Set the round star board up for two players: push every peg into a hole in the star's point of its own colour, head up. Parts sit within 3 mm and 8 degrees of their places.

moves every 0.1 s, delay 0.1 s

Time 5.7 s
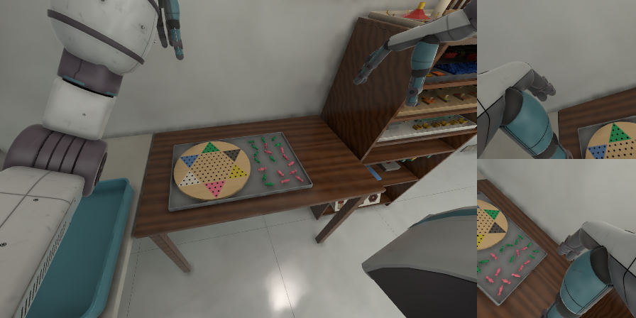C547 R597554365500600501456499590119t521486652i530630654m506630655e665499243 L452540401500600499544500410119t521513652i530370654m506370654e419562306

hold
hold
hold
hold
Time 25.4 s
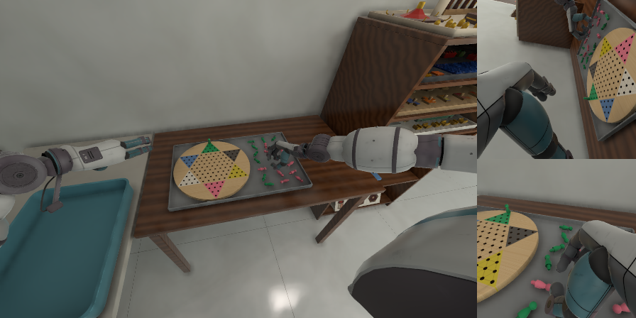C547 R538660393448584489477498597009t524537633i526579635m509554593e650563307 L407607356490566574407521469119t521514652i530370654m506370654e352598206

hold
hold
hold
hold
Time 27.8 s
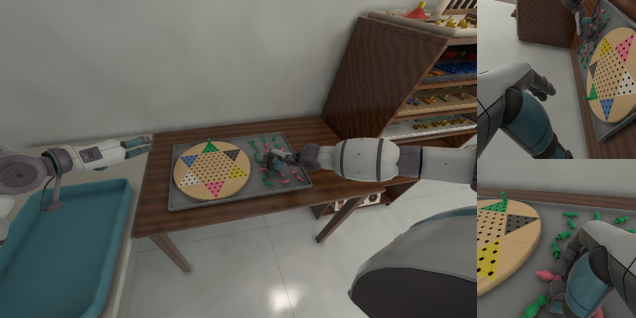C547 R533671393448584489480500598001t525542633i527571636m509554593e646573309 L407607356490566574408521469119t521514652i530370654m506370654e352598206

Rt500508496i501493495m500499496
Ri501492496
R500499501t500509497i501491496m500500496
R500490501i502491496m500500496
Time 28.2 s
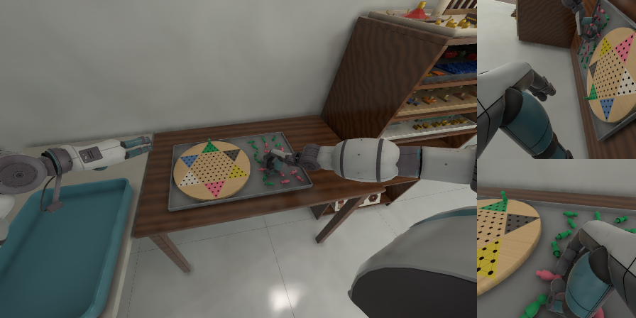C547 R533671393448584489480500598000t525543632i527570634m509554589e646574309 L407607356490566574408521469119t521514652i530370654m506370654e352598206

R499477502501499500500t501508498i502493497m500500496
R496458501503497499500t501504499i501496498m500500496
R491446497506493497500t501503499i500496499m500500496
R476449491514483492500t501504498i500496498m500500496
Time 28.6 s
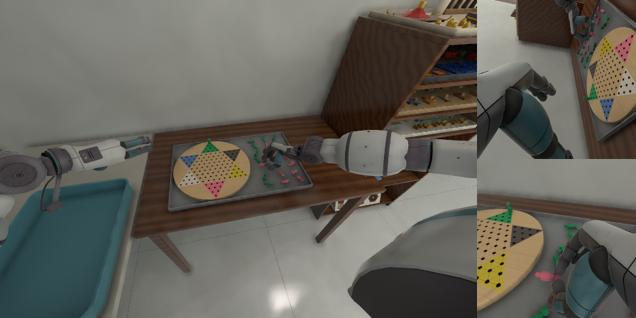C547 R532658393449585490477497597000t524543633i528570635m509554583e648568308 L407607356490566574407521469119t521514652i530370654m506370654e352598205

R462463485522473487500t501505498i501495498m500500497
R449480481527468485500t501506497i501494496m500501498e486511515
R443493479529468485500t501505498i501495497m500501498e480520519
R441498477530469485500t501506497i501494497m500502499
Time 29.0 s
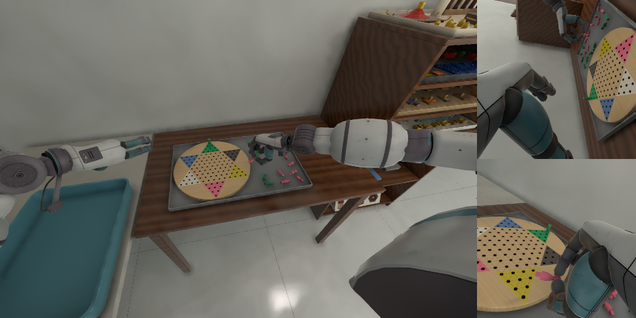C547 R516645387468595505439476575000t524543633i527570635m509555580e646566311 L407607356490566574408521469119t521514652i530370654m506370654e352598206

R441498476531470485500t501508497i501493497m500501499
R440498476532470486500t501509496i501492496
R440499475533471487500t501510496i501491495
R441499475534472487500i502491495
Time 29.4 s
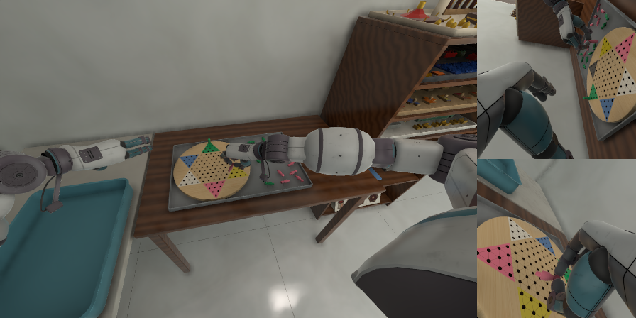C547 R494644380480592534411468533000t524543633i527570635m509556579e634578320 L407607356490566574408521468119t521514652i530370654m506370654e352598206

R444501476534473487500t502511495i502490495e462522521
R451502478535474488500e466516519
R461505482533476489500e472513514
R476509488524483492500e482510507
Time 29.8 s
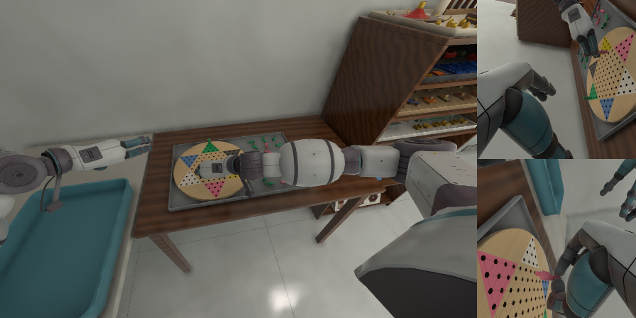C547 R468644370474565571404488476000t524543633i527570635m509556579e619588329 L407607356490566574408521468119t521514652i530370654m506370654e352598205

R489510495514490496500
R497509498507495498500t501509496i501491495
Rt501506497i501494497
R500501500t501505498i501495498
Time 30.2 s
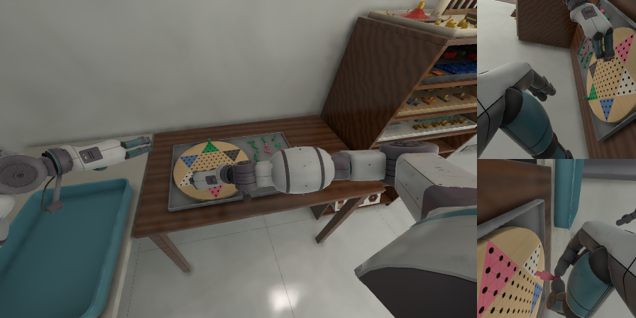C547 R462647369468552579408500462000t524543633i527570635m509556579e614592331 L407608356490566574408521469119t521514652i530370654m506370654e352598205

hold
hold
hold
R501509499501500498500
R501518499503500496500
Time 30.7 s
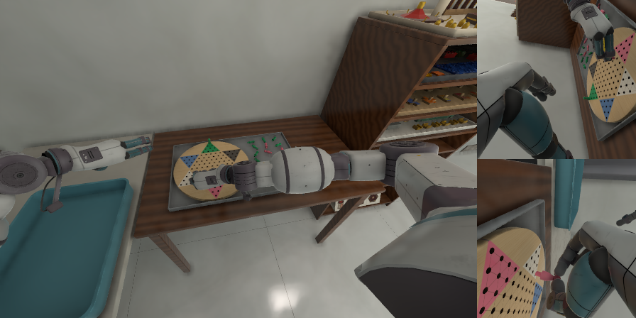C547 R462647369468552579408500462000t524543633i527570636m509556579e614592331 L407607356490566574408521469119t521514652i530370654m506370654e352598206

R500521499503500497500
R500516499
R501510499
R501505500
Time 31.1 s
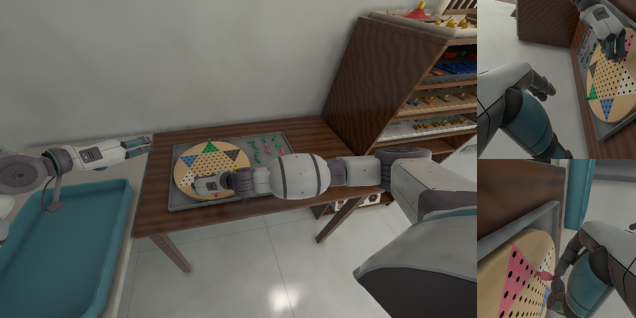C547 R463655368469551580408505462000t524543633i527570636m509556579e612596329 L407608356490566574408521469119t521514652i530370654m506370654e352598205

hold
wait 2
R499501500
hold
R499502500
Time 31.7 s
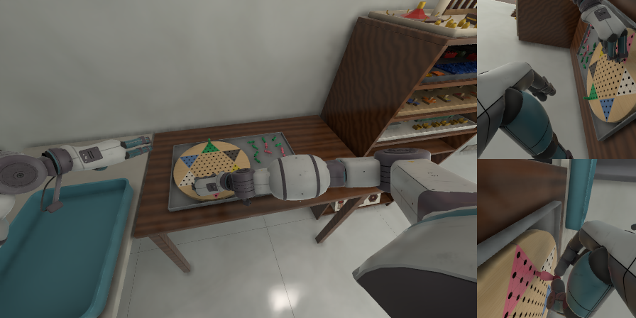C547 R463656368470551580408505462000t524543633i527570636m509556579e612597329 L407607356490566574408521469119t521514652i530370654m506370654e352598206

R500503500
R500503500
R500502500
hold
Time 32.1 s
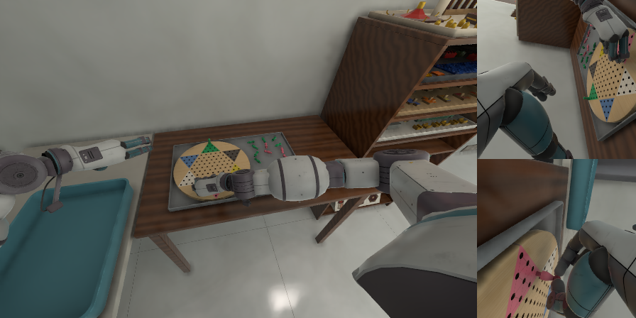C547 R462657368470551580408505462000t524543633i527570636m509556579e612597329 L407607356490566574408521469119t521514652i530370654m506370654e352598206

hold
hold
R500501500
R500503500
R500504500
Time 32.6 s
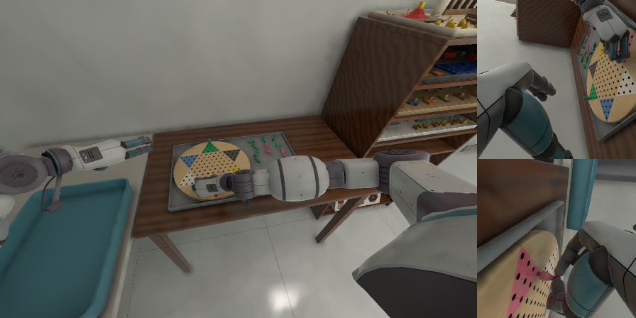C547 R462657368470551580408505462000t524543633i527570636m509556579e612598328 L407607356490566574408521469119t521514652i530370654m506370654e352598206

R500504500
R500504500
hold
R500501500
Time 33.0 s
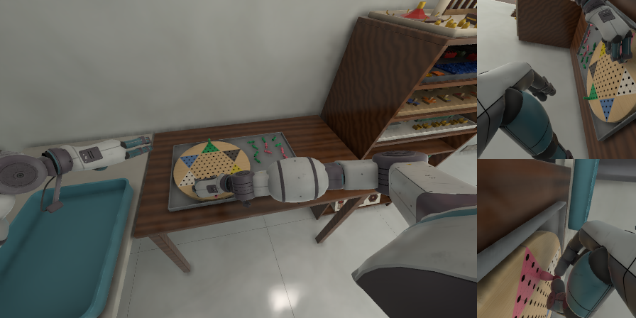C547 R462659368470551580408505462000t524543633i527570636m509556579e612599328 L407607356490566574408521469119t521514652i530370654m506370654e352598206

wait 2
Rt501504498i501496498
Rt500501499i500499499
R500501500t500499500i500501500
hold
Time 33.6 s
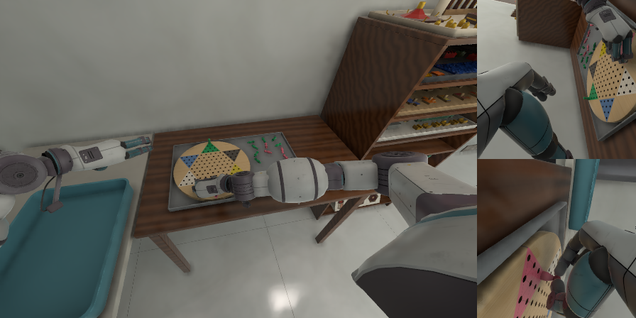C547 R462659368469551580408505462000t524542633i527570636m509556579e611599328 L407607356490566574408521469119t521514652i530370654m506370654e352598206

Rt500499500i500501500
Rt500499500i500501500
Rt500496500i499504500
Rt500494500i499508500m500499504
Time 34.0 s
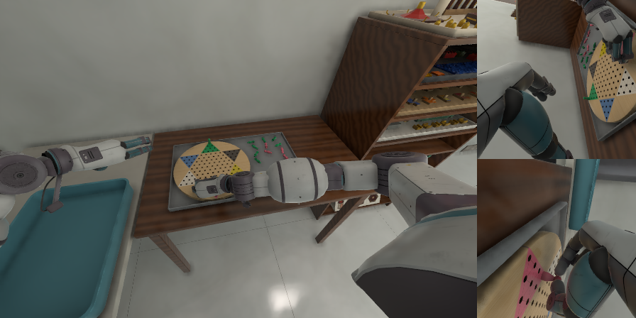C547 R462660368470551580408505462002t524541633i527571636m509556579e611599328 L407607356490566574408521469119t521514652i530370654m506370654e352598206

Rt500495500m500500507
Rt500499500m500500507
Rm500500508
R500499500m500499506
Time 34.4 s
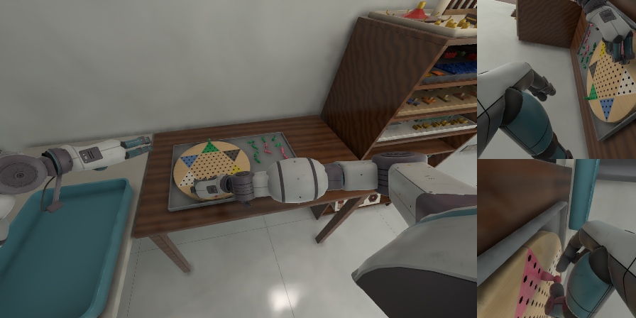C547 R462660368470551580408505462010t524537633i526579636m509555586e611599328 L407607356490566574408521469119t521514652i530370654m506370654e352598206

Rm500499506
R500499500
R501497499
R503491497500501500500
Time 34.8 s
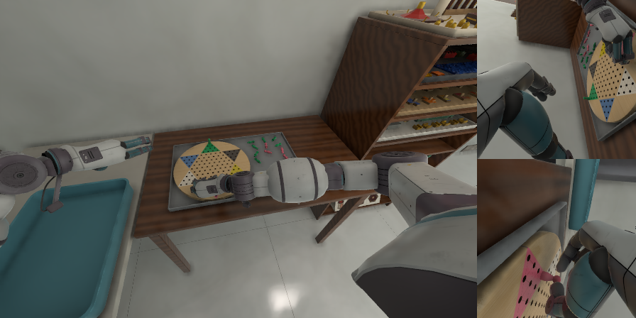C547 R462659368470551580408505462009t524537633i526579636m509554592e611599328 L407607356490566574408521469119t521514652i530370654m506370654e352598206

R506485497498504501500
R514483507490515504500
R523486521483528508500e507505492
R530491531480534510500
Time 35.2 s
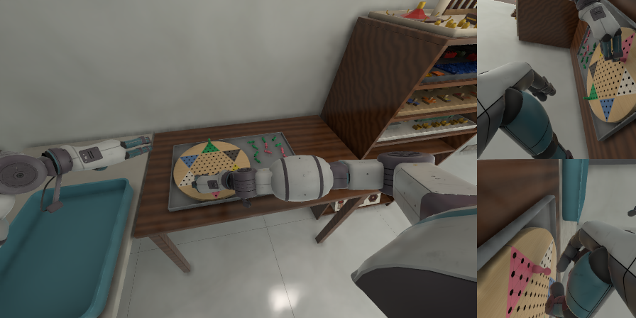C547 R467653370480558579403498476009t524537633i526579636m509554593e614598327 L407607356490566574408521469119t521514652i530370654m506370654e352598206

R534495537480536512500
R537498540482537514500
R539500542483537515500
R540500543485537516500e503509490
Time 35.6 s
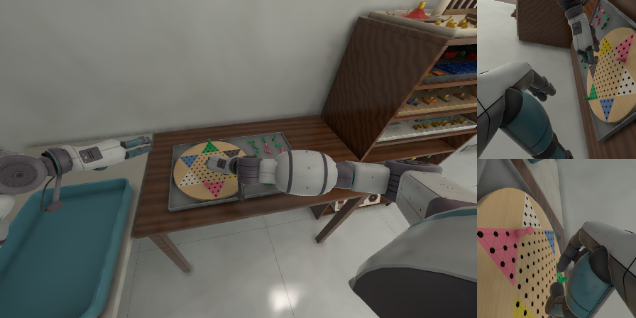C547 R483652385504578562407480532009t524537633i526579636m509554593e617601322 L407607356490566574408521469119t521514652i530370654m506370654e352598205

R540501543487537517500e501509492
R540501541489538517500e499512492
R541501540490538518500e497514492
R540500540492538519500e495515491
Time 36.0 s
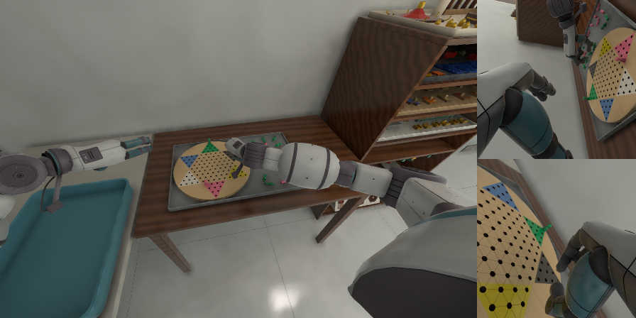C547 R501653402510591540445471578009t524537633i526579636m509554593e618605318 L407607356490566574408521469119t521514652i530370654m506370654e352598205

R540502539494538519500e491517492
R540501538496538519500e488518493
R540502537497538519500e485520494
R539501537499539519500e481520495
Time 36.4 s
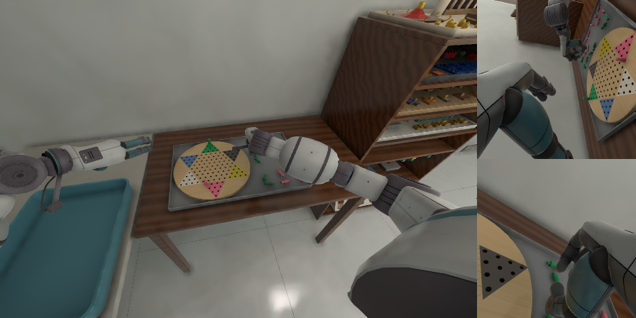C547 R515653416502596528496472596009t524537633i526579636m509554593e615611315 L407607356490566574408521469119t521514652i530370654m506370654e352598206

R538503535500539519500e477521497
R534503532502539518500e472522498
R530506528504539517500e467524499
R523508523505539517500e462524500
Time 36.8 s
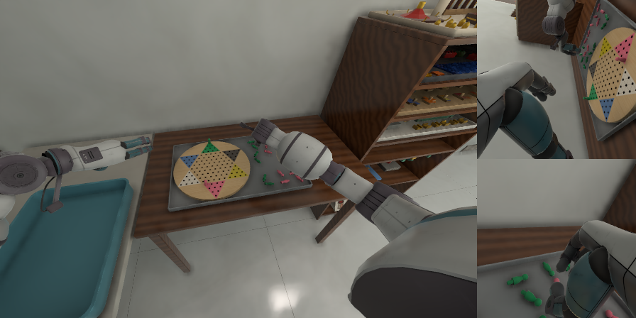C547 R533654432488594531561483577009t524537633i526579636m509554593e607620313 L407607356490566574408521469119t521514652i530370654m506370654e352598206

R517513517506536515500e460522500
R510516510505526509500
R504518504503514504500
R501513501
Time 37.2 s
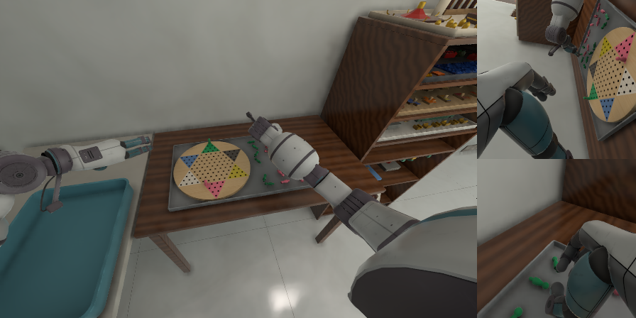C547 R540659439486589543590494542009t524537633i526579636m509554593e593628313 L407607356490566574408521469119t521514652i530370654m506370654e352598205

hold
hold
hold
R497510511500497500500
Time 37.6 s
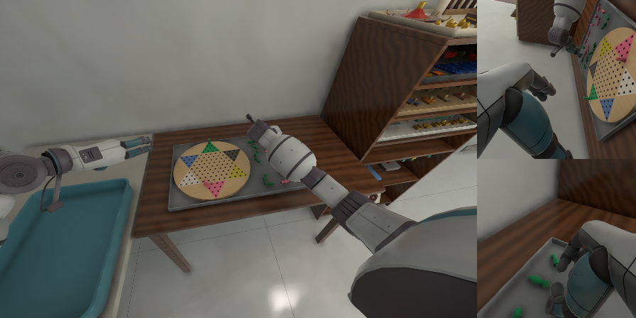C547 R540661439486589544591494540009t524537633i526579636m509554593e590630312 L407607356490566574408521469119t521514652i530370654m506370654e352598206

R496519520500495500500
R497521515500496500500
R499516506
R500510500
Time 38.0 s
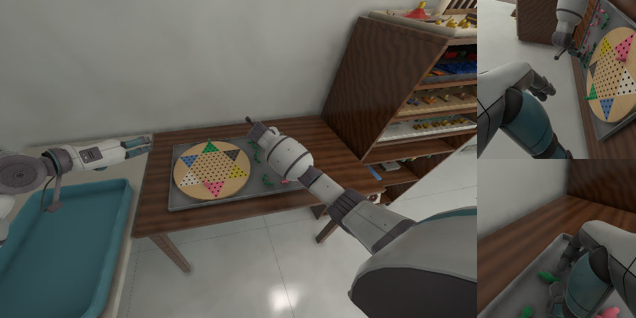C547 R538668444484589543589494545009t524537633i526579636m509554593e588630314 L407608356490566574408521469119t521514652i530370654m506370654e352598205

R501506499
R500505500
Re502498501
R500502500
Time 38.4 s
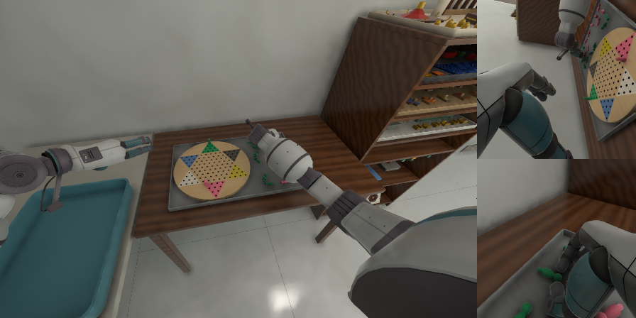C547 R538670445484589543589494545009t524538633i526579636m509554593e587631313 L407607356490566574408521469119t521514652i530370654m506370654e352598206

hold
hold
Rt499502501i500496500
Rt499504501i500494500
hold
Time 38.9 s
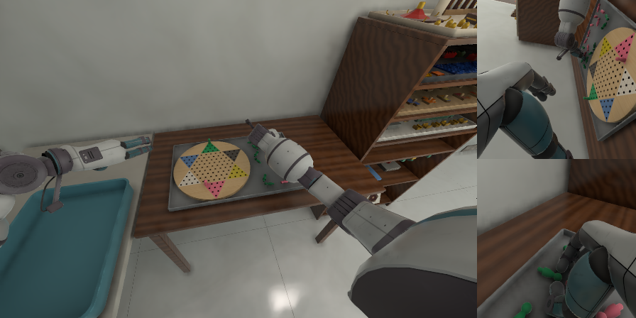C547 R538670445484589543589494545007t525538633i526577636m509554593e588630314 L407607356490566574408521469119t521514652i530370654m506370654e352598206

Rt500503500i501494499
R501502501t500503500i501494500
hold
Rt499500499i500499499
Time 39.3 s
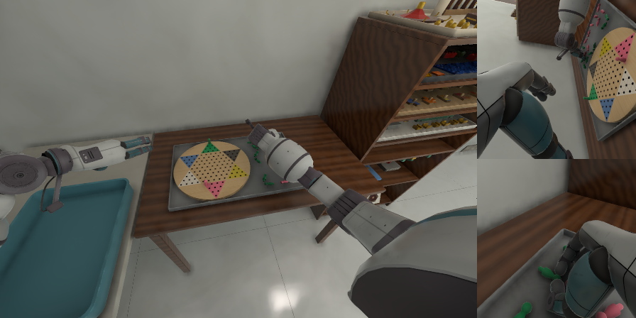C547 R538671445484589543589494545001t525542633i527571636m509554593e588630314 L407607356490566574408521469119t521514652i530370654m506370654e352598206

Rt500504498i501496497m500500497
Rt500506497i501494496m500499496
Rt500503499i501497498
R500496500i500497499m500500496
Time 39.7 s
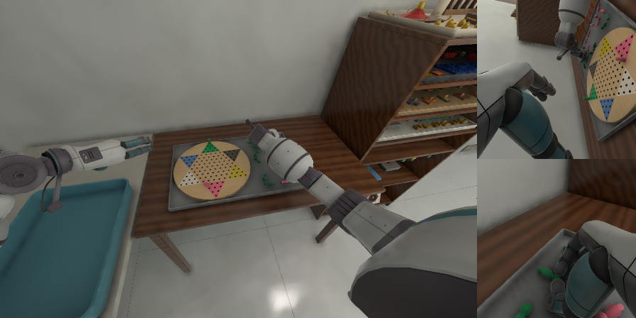C547 R539671445484589543589494545000t525542632i527570635m509554590e588630314 L407607356490566574408521469119t521514652i530370654m506370654e352598206

R500486500
R498470500500499499500t500503499
R496454500499497498500t500504499i501496499m500501498e507488511
R488448499498489493500t500505498i501495498m500500497e511481516
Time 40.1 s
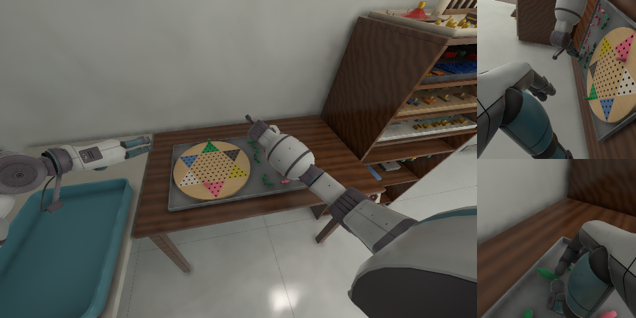C547 R538664444484589543589494545000t524542633i527570635m509554586e589629314 L407607356490566574407521469119t521514652i530370654m506370654e352598205

R478454497495477486500t501506498m500500496
R467467496494469480500t501507498i501494497m500500496
R459481495494466477500t501507497i501493497m500501497
R452492494495466476500t501508497e499480519
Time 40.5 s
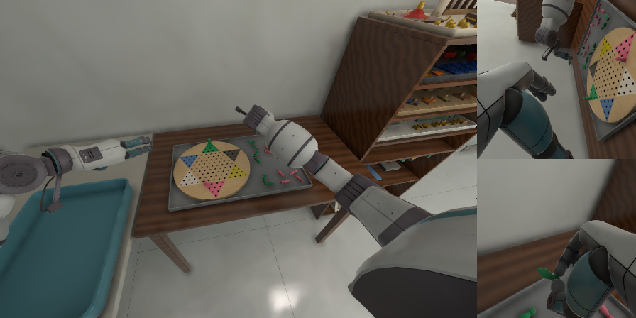C547 R527645443493594533564479574000t524542633i527570636m509555582e593620322 L407607356490566574407521469119t521514652i530370654m506370654e352598206

R449497493497466475500t501509496i501492496
R448499492498466475500i502491495
R447500492499466474500t501510496
R447500492500466474500i502490495e486484517
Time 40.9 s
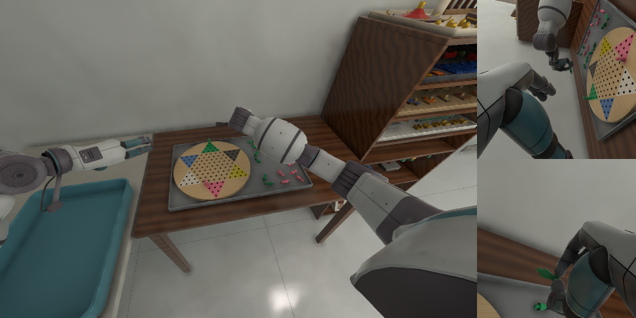C547 R507643440515594530511468594000t524543633i527569636m509555581e590613329 L407607356490566574408521469119t521514652i530370654m506370654e352598205

R446500492502466474500t502511495i502490494m500500499e484484517
R446500492504467474500e482486516
R445501490505468473500e479487515
R446501490507468473500e479487514
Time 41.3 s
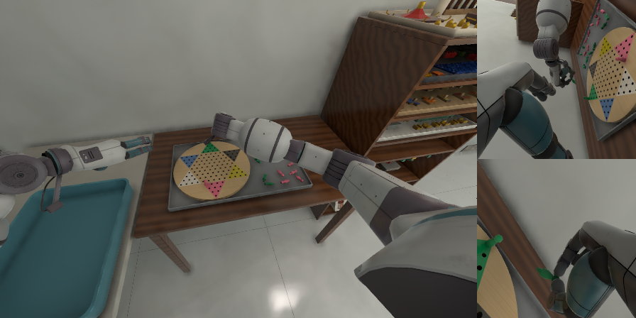C547 R485643437534582546454472584000t524543634i528569636m509555580e583607337 L407608356490566574408521468119t521514652i530370654m506370654e352598206

R447501491508468473500e479486513
R454504491510469473500e483487512
R462504493512470474500e490486511
R473508495510475479500i502489494m500500499
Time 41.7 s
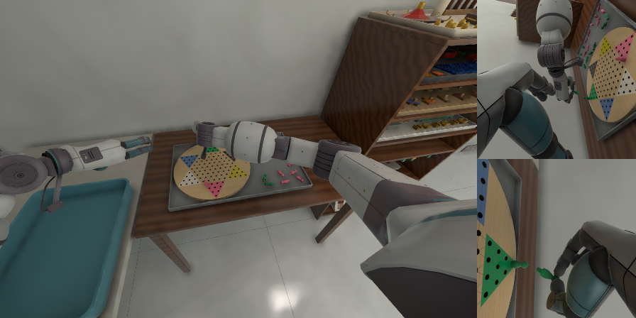C547 R464642435537558572414492551000t525543634i528569636m509555580e574601343 L407608356490566574408521468119t521514652i530370654m506370654e352598206

R485510497507483486500
R494510499504491493500
R498507499t502510495i501491495
R499502500500499500500t501507497i500494497m500501499
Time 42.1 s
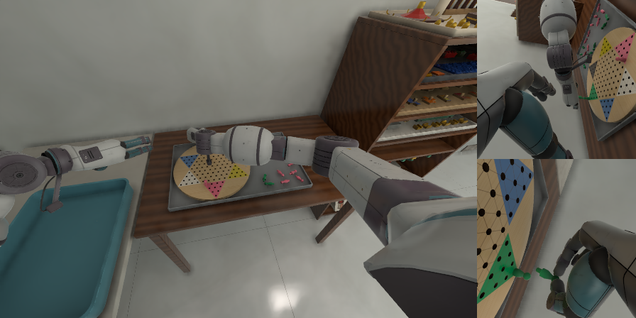C547 R458645434531545584405505532000t525543634i528569636m509555579e572598344 L407607356490566574408521469119t521514652i530370654m506370654e352598206

Rt501505497i500495497
hold
hold
R500503500498500494500
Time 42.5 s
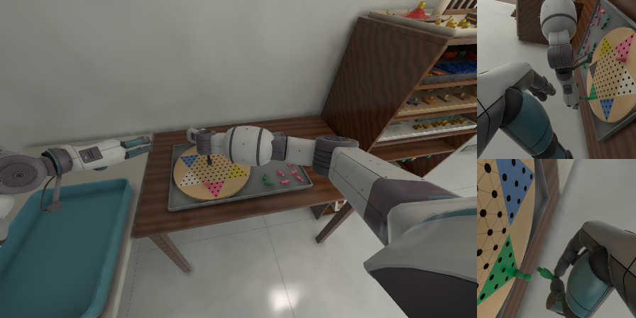C547 R458645434530544584405505531000t525542634i527569636m509556578e572598344 L407607356490566574408521469119t521514652i530370654m506370654e352598206

R499505500496499488500
R497506500495499485500t501507497
R498508500496500486500i501494497
R499517499497501491500t501509496i501493496
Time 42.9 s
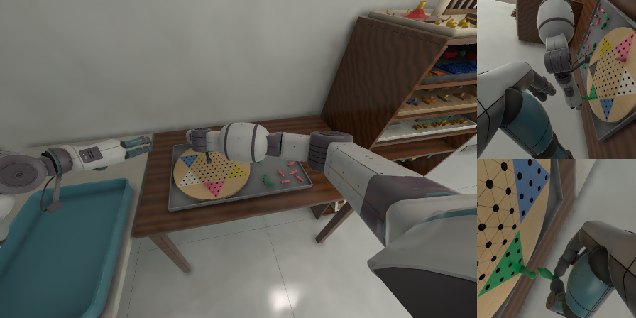C547 R458648434537543583407522529000t525542633i527569636m509556578e568595347 L407607356490566574408521469119t521514652i530370654m506370654e352598206

R500524499t501507497i501494497e491505498
R501520500t501506497i501495497
R500508500
R500502500
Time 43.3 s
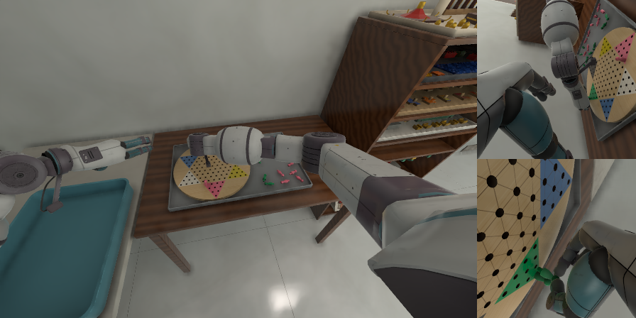C547 R458655434540542582409528530000t525542633i527569636m509556578e563596347 L407607356490566574408521469119t521514652i530370654m506370654e352598205

Rt501506498
Ri501495498
hold
hold
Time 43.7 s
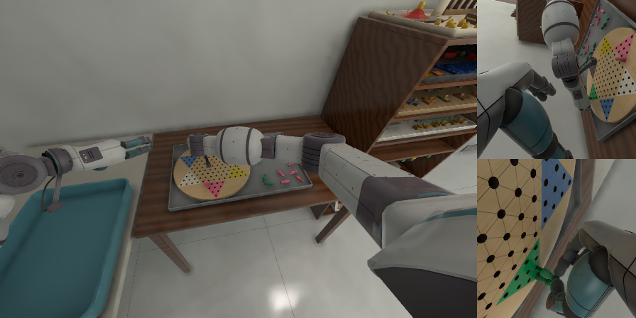C547 R458656434539542581409528530000t525542634i527569636m509556578e563597347 L407607356490566574408521469119t521514652i530370654m506370654e352598206

R499500500
hold
R499501500
R500502500
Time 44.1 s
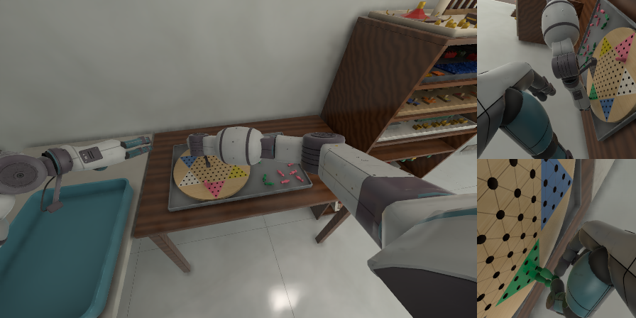C547 R457656434539543581409528530000t525543634i527570636m509556578e563597347 L407607356490566574408521469119t521514652i530370654m506370654e352598206

R500503500
R500503500
hold
hold
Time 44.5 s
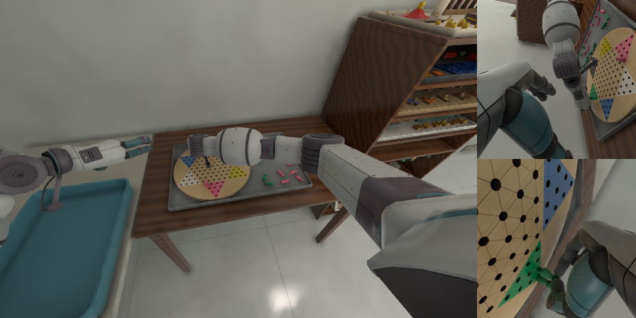C547 R457657434539543581409528530000t525543634i527570636m509556578e563597346 L407607356490566574408521469119t521514652i530370654m506370654e352598206

hold
hold
R500502500
R500504500
R500505500
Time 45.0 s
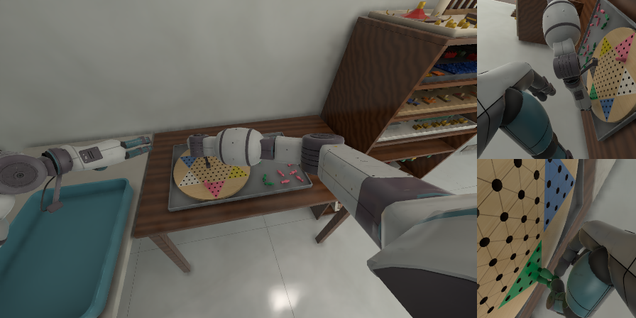C547 R457657434539543581409528530000t525543634i527569636m509556578e563597346 L407607356490566574408521469119t521514652i530370654m506370654e352598206

R500505501
hold
hold
hold
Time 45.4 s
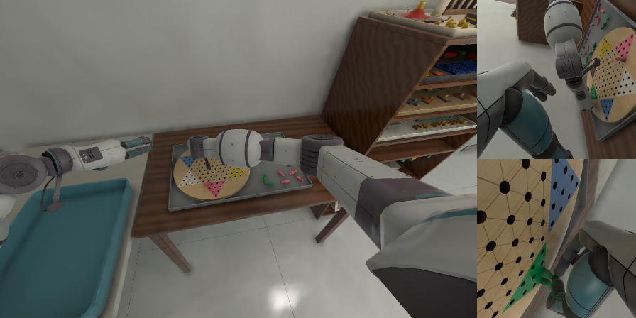C547 R457659434539543581409528530000t525543634i527569636m509556578e562598346 L407607356490566574408521469119t521514652i530370654m506370654e352598206

Rt500503499i500497499
Rt499500500i500499500
R501501500t500499500i500501500
hold
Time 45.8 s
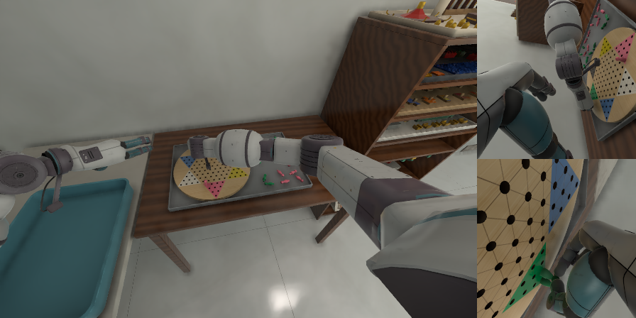C547 R457659434539543581409528530000t525542634i527569636m509556578e562598346 L407607356490566574408521469119t521514652i530370654m506370654e352598206

Rt501499500i500502500
Rt500497500i499505500m500499504
Rt500494499i499508499m500499507
Ri499507499m500500508
